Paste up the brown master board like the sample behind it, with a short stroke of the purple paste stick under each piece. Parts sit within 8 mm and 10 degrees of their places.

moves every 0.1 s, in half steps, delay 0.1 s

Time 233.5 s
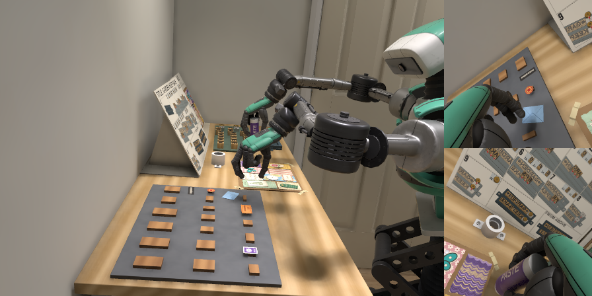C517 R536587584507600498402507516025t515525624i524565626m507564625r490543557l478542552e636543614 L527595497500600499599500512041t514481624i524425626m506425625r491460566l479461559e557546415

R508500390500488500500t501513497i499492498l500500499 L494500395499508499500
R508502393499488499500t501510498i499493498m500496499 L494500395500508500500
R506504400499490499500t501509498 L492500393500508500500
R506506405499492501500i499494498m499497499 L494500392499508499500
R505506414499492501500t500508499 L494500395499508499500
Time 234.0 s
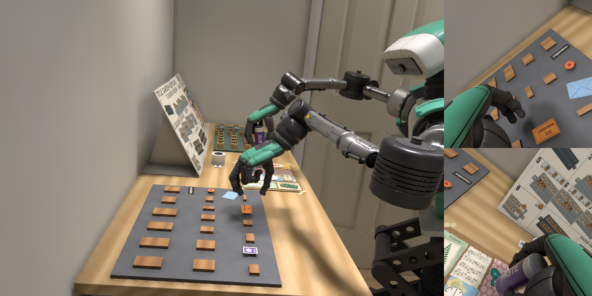C517 R538588552508600498400508504024t515525624i524565626m507564625r490543556l478542551e623540606 L525595466501600499600499504041t514481624i524425626m506425625r491460566l479461559e583551385

R504508424t500507499i499495499m500498499l500500501 L494500395500506500500
R505512434500498500500r500500501 L493502398500504500500
R505516444500498500500 L493502403e581516470
R503520459t501506499r500500501l501499501 L493504415
R501524472t501505499i499496499m500499500r500499502l501499502 L495508426
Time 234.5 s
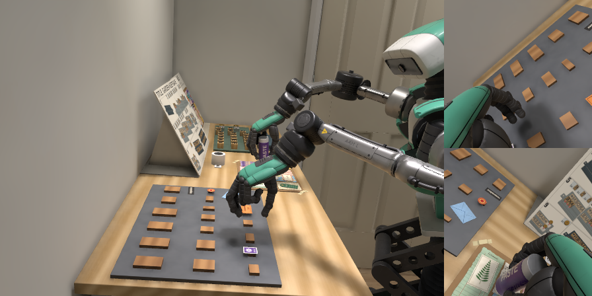C517 R539592534507600499400507500025t515525625i524565626m507564625r490542557l478542552e615541599 L523595438501600499600499500041t514481624i524425626m506425625r491460566l479461559e606554376

R501526486i500497499r500499503l501499502 L496512442
R502522496t500504499r500499503l501499503 L496514457
R500516500r500499503 L498516477
R500512500 L500516492
R500510500t501507498i499496499
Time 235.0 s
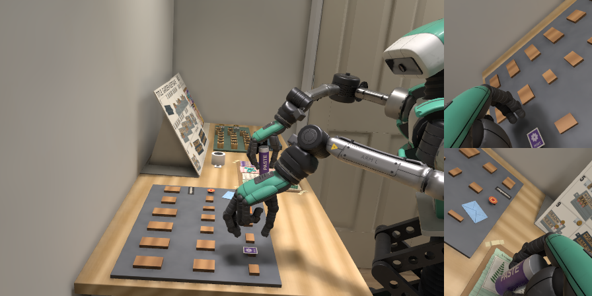C517 R539598531507600499400507500026t515524625i524565626m507564625r490541561l479540555e614543598 L522599427501600498600499500041t514481624i524425626m506425625r491460566l479461559e613555374

R500510500t501509498m500498499r500501499l500500499 L500502500500502500500
R500506500t501510498i499495499m500497499r500501498l500501498
R501504501t501512498i499493498m500496498r500500497 L500500500500500500500
R501502501t501513497i499492498m499495498r500500497l500501498
Rt501512497l500501498
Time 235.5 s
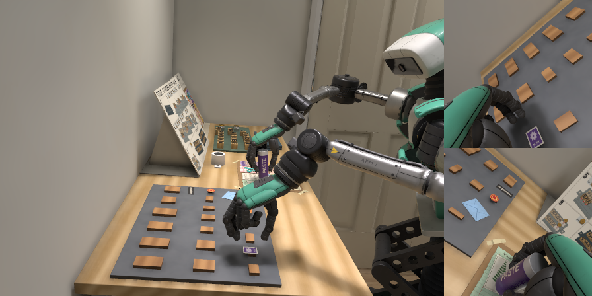C517 R539600531507600499400507500024t515526624i524566626m507564625r490541560l479541554e614544598 L522600426501600498600499499041t514481624i524425626m506425625r491460566l479461559e614555374

R500502500t501511498m500496499r500501498
Rt501510498i499493498r500501498l500501498
hold
Rt501509498i498494499m500497499r499501499
R497502500t501508498 L501502501t501498500i500501500m500501500
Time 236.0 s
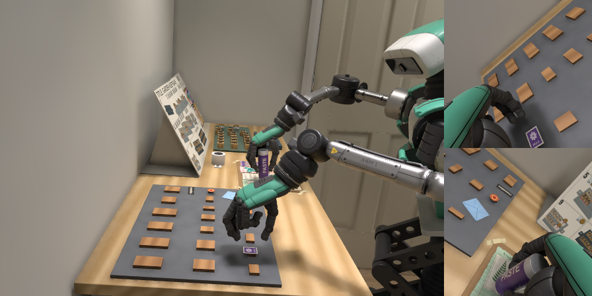C517 R539600531507600499400507500024t515526624i524565626m507564625r490542556l478542551e614544598 L522600426501600498600499499041t514481624i524425626m506425625r491460566l479461559e613555374

R489502499i499495499l501500501 L501506501
R483500499m500498499 L500516500
R482500501r500500501 L500526500
R482500501t502511498i499494498m500497499 L500532500
R482500501t502512498i499493498m500496499r500500499 L500530500
